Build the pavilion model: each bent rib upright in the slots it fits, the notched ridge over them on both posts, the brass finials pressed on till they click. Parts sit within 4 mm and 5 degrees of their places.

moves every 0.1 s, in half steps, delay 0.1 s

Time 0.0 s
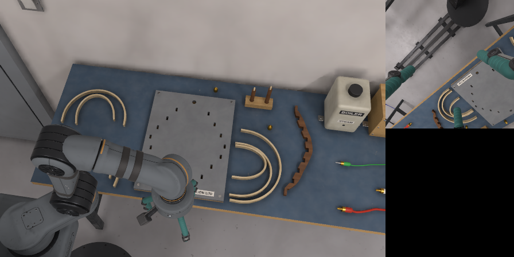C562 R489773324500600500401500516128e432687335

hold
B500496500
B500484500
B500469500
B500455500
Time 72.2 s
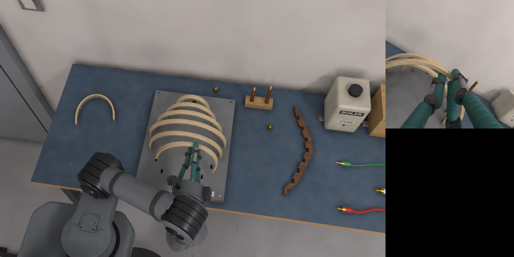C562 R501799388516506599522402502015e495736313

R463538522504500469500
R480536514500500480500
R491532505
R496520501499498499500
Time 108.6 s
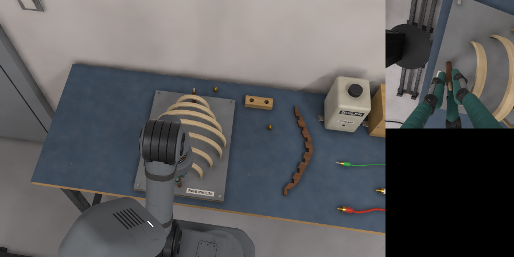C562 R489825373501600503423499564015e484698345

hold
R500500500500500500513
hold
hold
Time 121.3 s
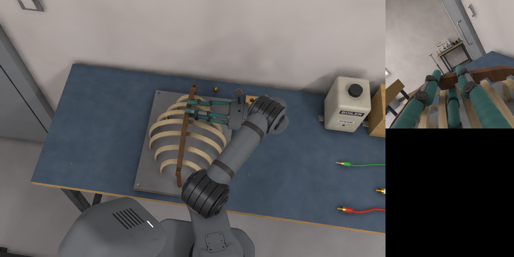C562 R500801426401500517517479596036e554750392

R500506500
R500508500
R500508500
R500508500
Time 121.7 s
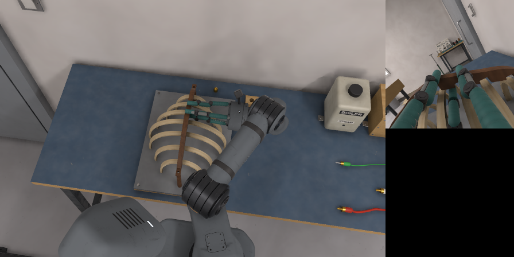C562 R500802426401500517517479596036e554751392

R500508500
R500512500
R500516500
R500518500
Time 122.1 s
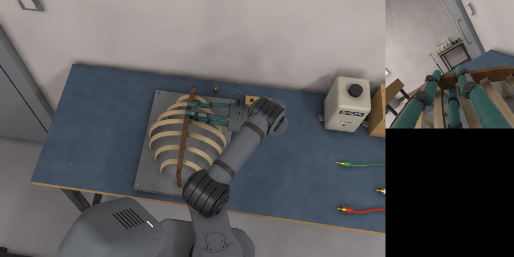C562 R500804426401500517517479596036e554753392

R500516500501502499500e496516496
R500510500
hold
hold
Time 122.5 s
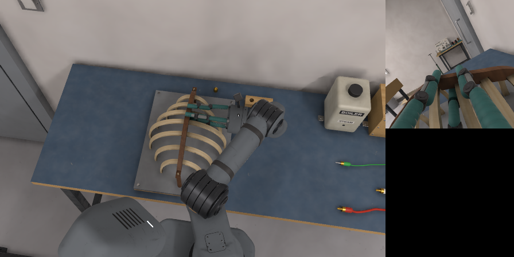C562 R500807426402500518517479596036e554756392

hold
R500502500500498500510
hold
hold
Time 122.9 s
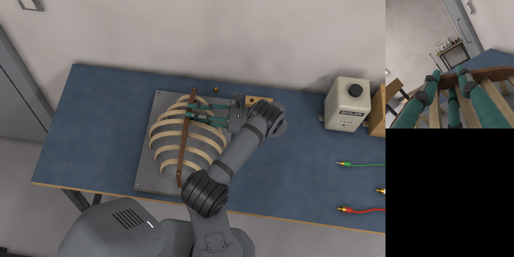C562 R500807426401500517517479596039e554756392

hold
R507500499
R518500496
R533500494
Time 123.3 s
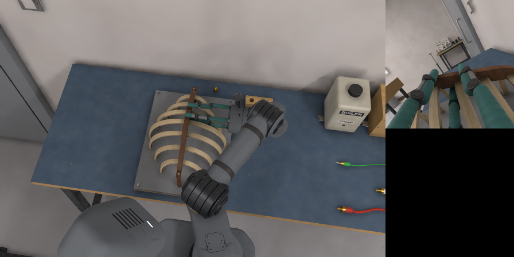C562 R500808426401500517516479596046e554756392

R543500493
R555486491
R567460489
R567450494502500493497
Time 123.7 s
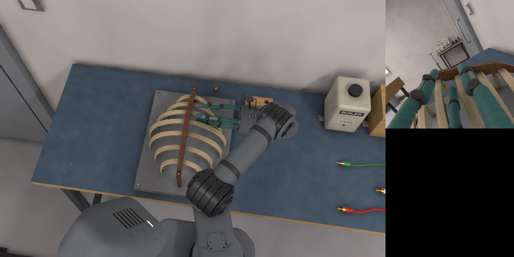C562 R511805424401500517517479596046e561756390

R552458505503500480500
R533480521506498472500
R519506534506496466500
R510522543508496465500
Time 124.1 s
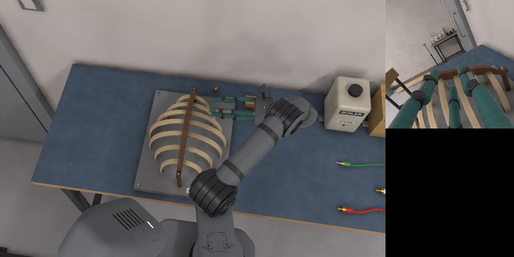C562 R522798426403516517512473596043e565745386

R507528545508496465500
R506530547509496463500
R505530545509496463500
R502530545509496463500
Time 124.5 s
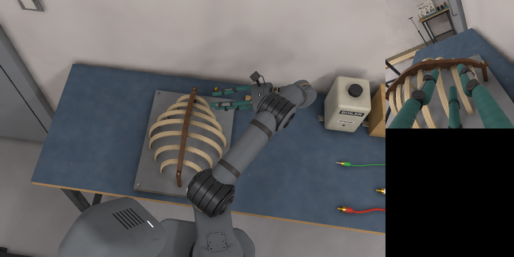C562 R524805436410540514500466594043e559742389

R502532545511496462500
R502532545511496462500
R503530544509496463500
R500530544509494463500e452498513
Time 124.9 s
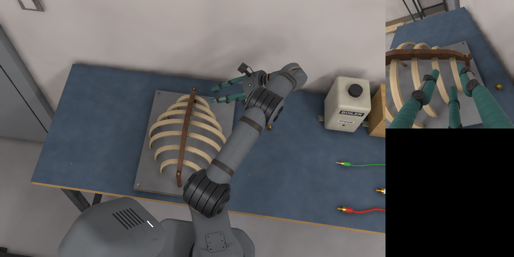C562 R524811446423562515486461591043e551739392

R502530545511494462500e449502513
R500530547511494462500
R502528545508494462500
R502528545508494462500
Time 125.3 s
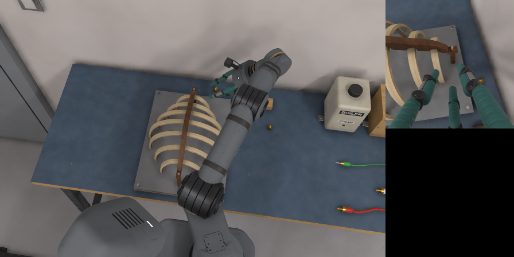C562 R525817456442580516471461587043e541740395

R502530545509492463500
R500530544508492462500
R502532542507494461500
R500534541508494462500
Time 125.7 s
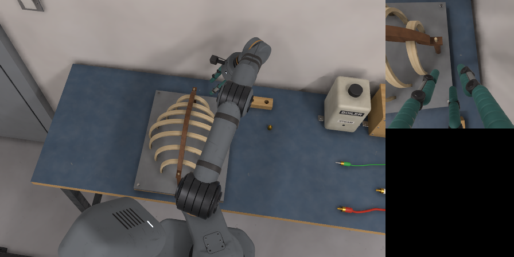C562 R526823465465592517456467583043e531741399

R502536540508494462500
R503538535505494462500
R504542527504496463500
R504542521505498470500
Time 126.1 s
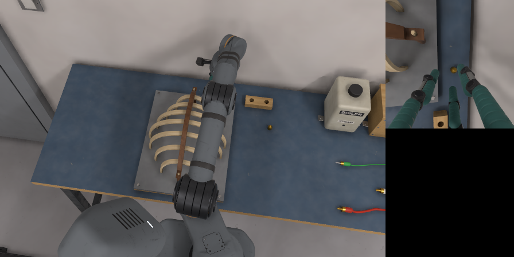C562 R526831473490597520444478580043e520745402

R500538514503498483500
R501528507500498492500
R504514502500500497500
hold
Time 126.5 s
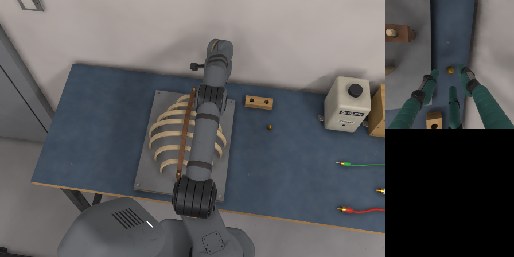C562 R526838476501598521441483579043e514751404

R499500499
hold
hold
R503516506500500500486
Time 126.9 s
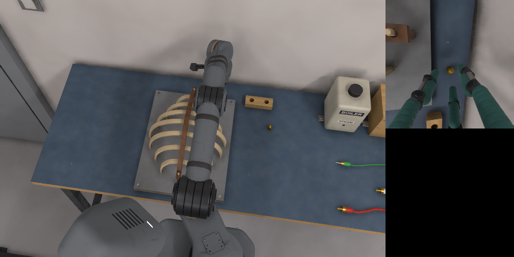C562 R526838476501598522441483579043e514751404

R504530510
R504538510
R503536509
R500524506
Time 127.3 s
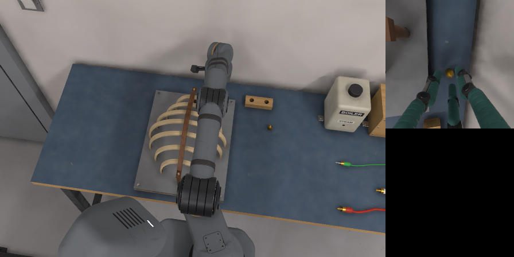C562 R527844478501598521441484579029e516756406

R500512503
hold
hold
hold
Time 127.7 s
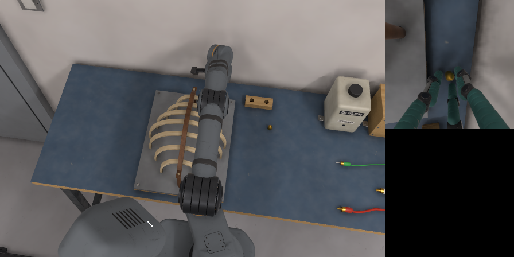C562 R527847478501598521441483579029e516759406

R499500501500500500471
hold
R500500500
hold
hold
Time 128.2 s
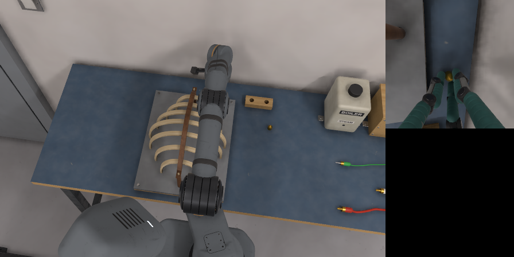C562 R527847478501598521441483579018e517760406

hold
hold
hold
R500478500
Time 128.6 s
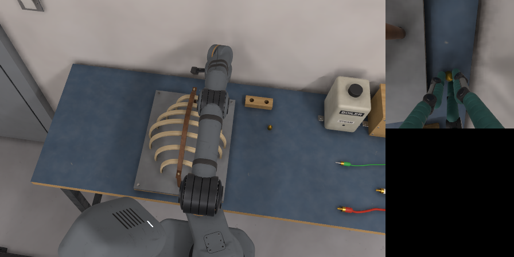C562 R527847478501598521441483579017e516760406

R500456500500502500500
R494440494500514500500
R489436488499528501500
R479436481497536500500e465460486
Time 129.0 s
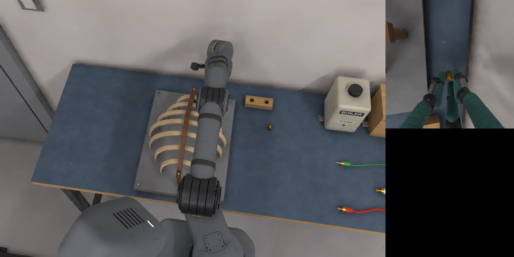C562 R527839478502598522445482582017e515753405

R472440474496538501500
R464444471497536500500
R463446469497536500500
R460446469497536500500
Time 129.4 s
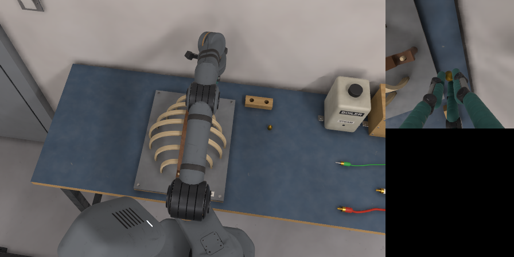C562 R521825473506598520469483593017e507744401

R458446468497536500500
R455446468497536500500
R454450469499536499500
R454470472499534499500
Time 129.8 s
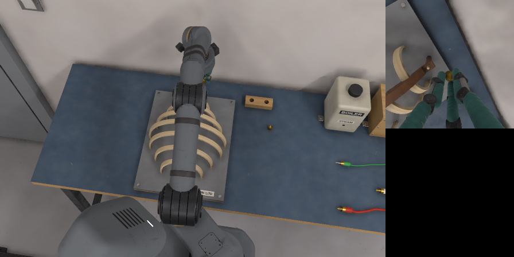C562 R512813467510598517495483598017e498735396

R461494476499532499500
R476516487499520499500
R490528496499508499500
R500520500
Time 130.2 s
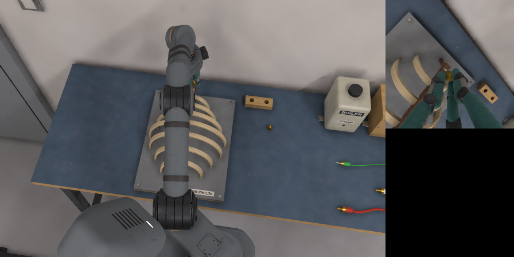C562 R504811462515598514516483597017e490733393

hold
hold
hold
hold
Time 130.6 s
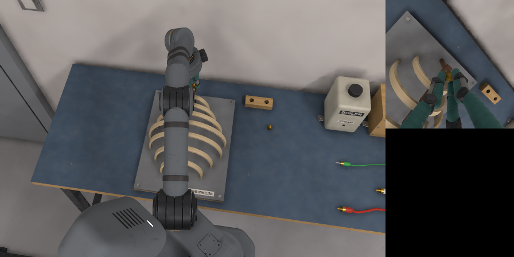C562 R504813462515598514516484597017e490734393

R500506500
R500512500
R500514500
R499510501
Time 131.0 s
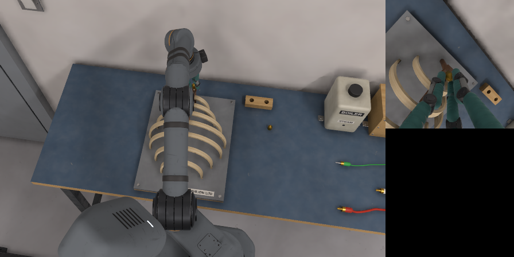C562 R504815462515598514516484597017e490735393

R500510500
R500512500
R500514500
R499512499
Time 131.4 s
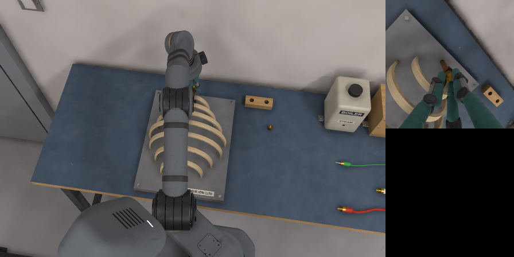C562 R504817462515598514516484597017e490736393

R500506500
hold
hold
R500500500500500500510
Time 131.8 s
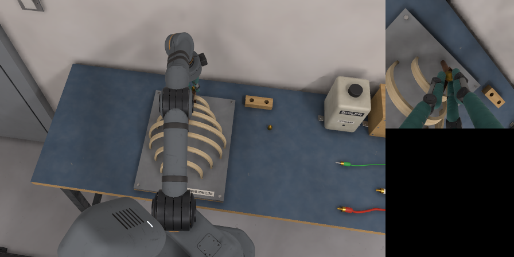C562 R504819462515598514516484597017e490737393

hold
hold
hold
R500500500497500503500
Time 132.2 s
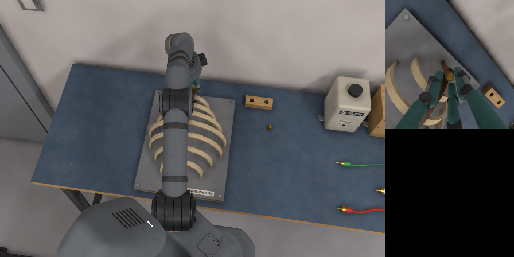C562 R504819462515598514516484597027e490737393

R501500501493500507500
R503500503490502512500
R503500503485502517500
R504498502485500517500
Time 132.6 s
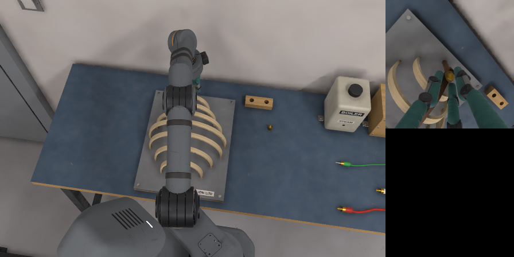C562 R504819462511599509518489598027e493738397

R503500500488500514500
R500500500493500510500
hold
hold
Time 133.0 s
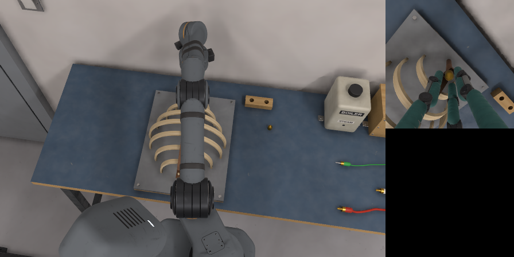C562 R505819462501600501518499598027e501741403

hold
R500498500500500500473
hold
hold
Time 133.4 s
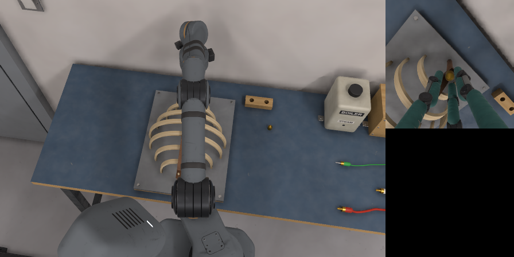C562 R504818462501600500518500598026e502742403

hold
hold
hold
R500504500
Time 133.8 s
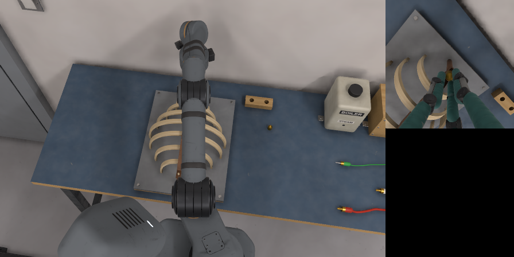C562 R504818462501600500518500598017e502742403

R500508500
R500514500
R500518500500500500500
R500520500
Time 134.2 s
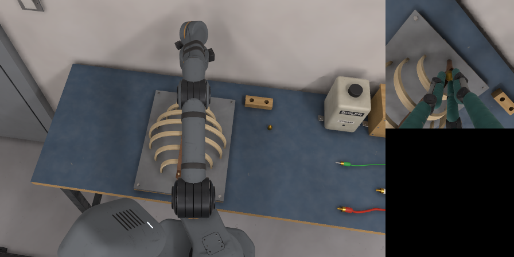C562 R504819462501600501518499598017e502742403

hold
hold
R500512500
R500506500
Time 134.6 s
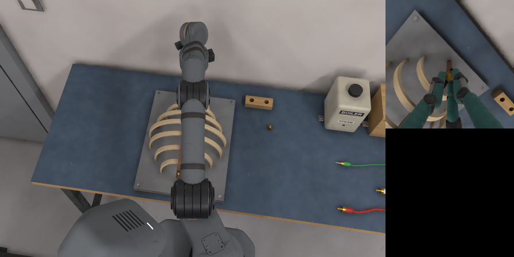C562 R504819462501600501518499598017e501742403

R500500500
R501496499
hold
R501496499
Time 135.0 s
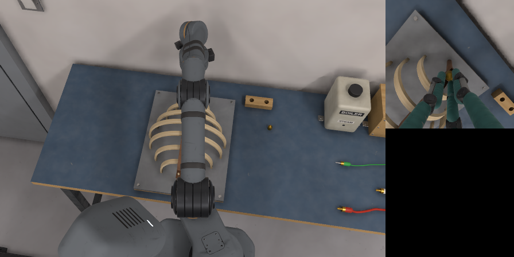C562 R504818462501600501518499598017e502741403

hold
hold
R500504500
R500506500500500500513
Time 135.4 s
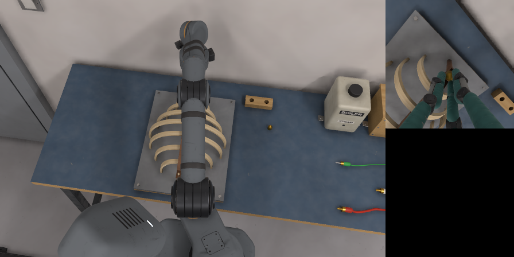C562 R504818462501600501518499598017e502741403

hold
hold
hold
hold
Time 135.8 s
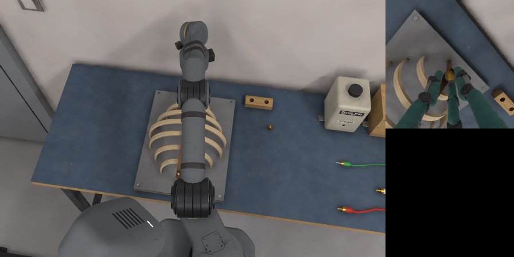C562 R504819462500600501518499598030e502741403

hold
R500498500
R500488500
R500476500
R499464499
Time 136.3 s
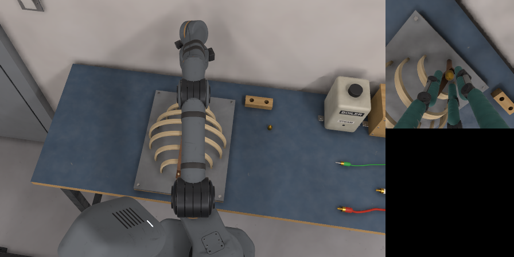C562 R504817462501600501518499598030e502741403

R506456497500498500514
R533462488501488501500
R567478478500478503500e534466481
R584500472501474504500e543476478
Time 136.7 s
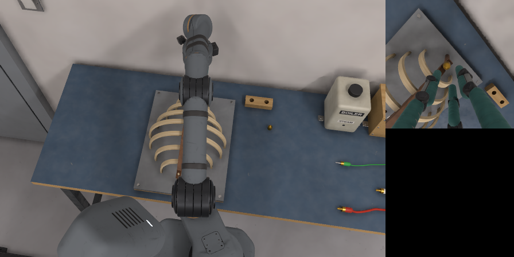C562 R509809461500600502512498599038e504735401

R591520471501472504500
R590528470500472503500
R588530468500474500500
R590530467500474500500
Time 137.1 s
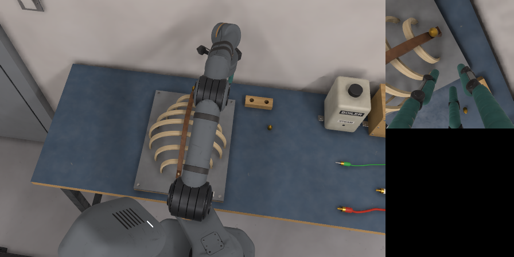C562 R529813454497600502491498600044e514731397

R590528467500474500500
R590528467500474500500
R591528465501474499500
R590528464501476499500
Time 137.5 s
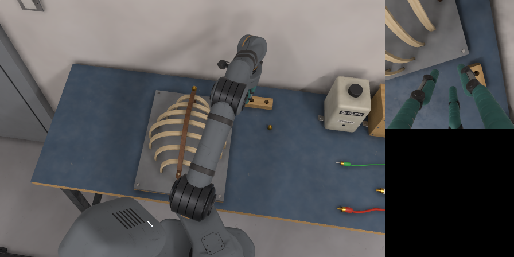C562 R549820447497600502471498596044e526730394

R591528463500474497500
R589528462499474496500e551516490
R586532465499476496500e548522490
R574540468499476496500
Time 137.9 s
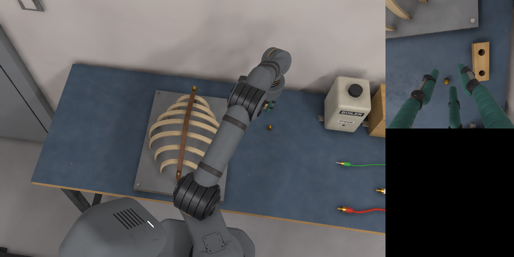C562 R568826438498600501453498588044e538732391

R560548473499478496500
R534546484499486499500
R514538495
R503520500501498499500
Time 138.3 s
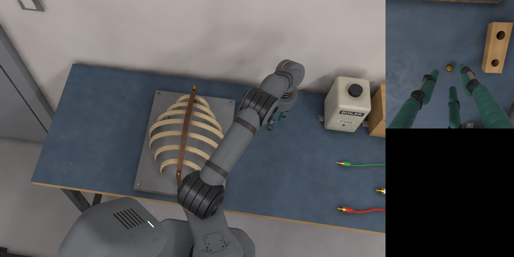C562 R579836433499600500442500581044e546737391

R500506500
hold
hold
R497516500499500499485
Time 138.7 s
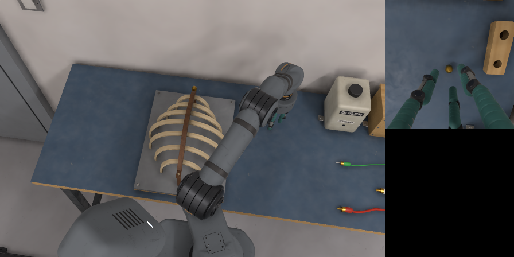C562 R579837433500600500441500581044e547739391

R496530498
R497536500
R501536499
R501526499
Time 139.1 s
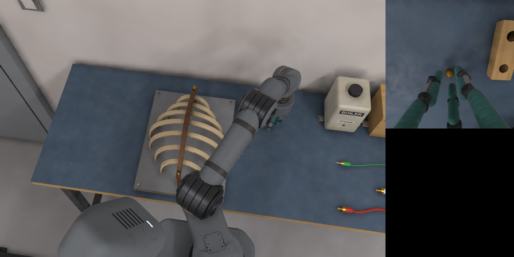C562 R579844433500600500441501581029e546742392

R500512500
hold
R500500500
hold
